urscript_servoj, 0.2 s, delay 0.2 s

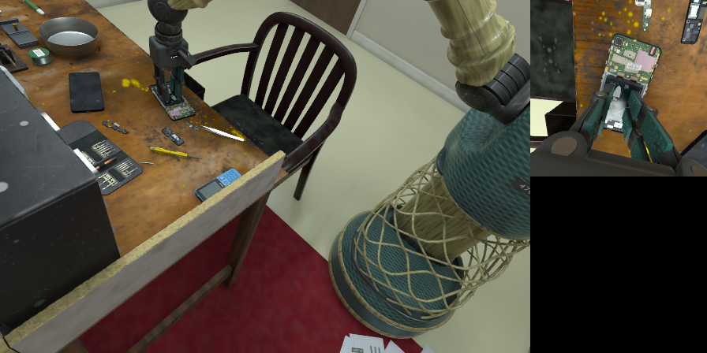R joints 137 33 -39 80 9 -49 -134, 594 -840 29, 0 0 -100, 98 -19 0, 25. Torso joints 456. Camera 1042 -231 616, -57 -30 -76, -67 71 21
servoj([2.3910, 0.5780, -0.6872, 1.3907, 0.1540, -0.8566, -2.3385])
rq_move(198)
set_torso([0.456])

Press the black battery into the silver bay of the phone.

servoj([2.4212, 0.5609, -0.7028, 1.3882, 0.1433, -0.8895, -2.3299])
rq_move(109)
